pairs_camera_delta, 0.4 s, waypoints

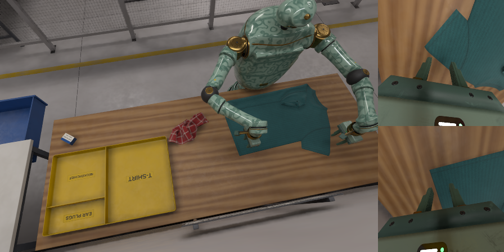R 331 93 1063, 3 43 90, -22 -88 42, 39. L 836 74 1057, 1 42 91, -22 -88 41, 45. Base. Camera 1137, -3 -42 -91

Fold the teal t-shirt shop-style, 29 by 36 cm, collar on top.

R: position x=-5 y=+63 z=+93 rotation rx=-0.4 ry=+0.3 rz=-0.1 grip=-3 | L: position x=+13 y=+72 z=+88 rotation rx=-0.5 ry=-0.1 rz=+0.0 | base forward=+0 left=+0 turn_left=+0.0
